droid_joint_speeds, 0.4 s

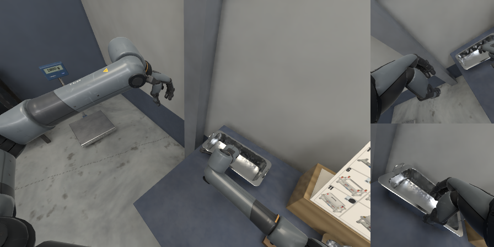R joints 14 22 -48 93 -22 -83 90, 549 -154 119, 14 -10 -98, 79 -59 17, 55, tips 17 11 124, 27 85 125, 6 80 125, -16 81 121. L joints 52 65 -38 118 68 -72 28, 590 151 431, 0 2 -100, -86 51 1, 39, tips 17 -19 123, 26 -75 125, 6 -75 124, -13 -40 66. Torso joints 800. Base. Camera 130 10 776, 70 8 -71, 12 -99 0

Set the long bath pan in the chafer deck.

[0.03, -0.02, -0.07, -0.14, -0.01, 0.04, 0.13, 0.56, 0.003, 0.026, -0.002, 0.000, -0.010, -0.003, 0.000, -0.008, -0.002, 0.000, 0.000, 0.000, 0.00, 0.01, 0.01, 0.00, 0.00, 0.00, 0.00, 0.59, 0.000, 0.000, 0.000, 0.000, 0.000, 0.000, 0.000, 0.000, 0.000, 0.000, 0.000, 0.000, -0.001, 0.000, 0.000, 0.000]
